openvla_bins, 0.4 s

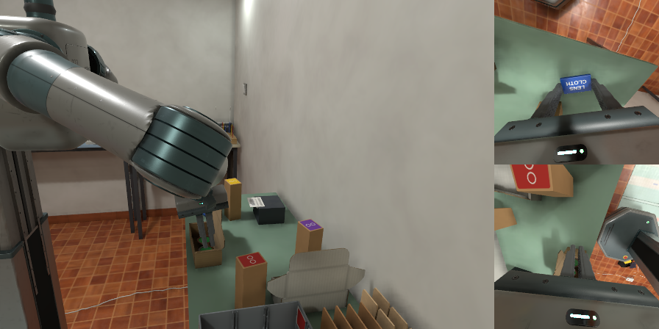R -109 216 853, 6 86 50, -96 19 -22, 8. L -174 195 1313, 17 88 44, -58 -27 77, 74. Base. Camera 619, 3 -95 -31

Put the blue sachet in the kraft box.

127 128 127 127 128 128 10 127 122 124 127 128 128 139 128 128 128
